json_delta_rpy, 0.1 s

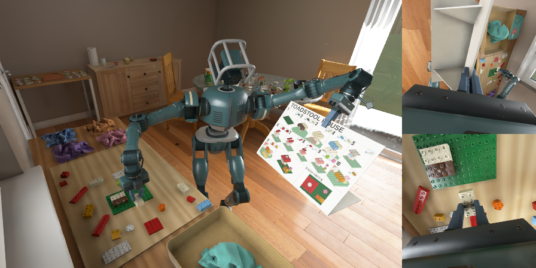R 512 -497 97, 0 0 -100, -50 87 0, 25. L 541 279 430, 13 -48 -87, 24 -83 50, 3. Base. Camera 1244 -352 828, -85 15 -50, 15 99 3

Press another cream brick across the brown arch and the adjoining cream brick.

{"right": {"position": {"x": -11.8, "y": -23.3, "z": 0.0}, "rotation": {"roll": 0.0, "pitch": 0.0, "yaw": -0.5}, "grip": 0.12}, "left": {"grip": 0.00}}
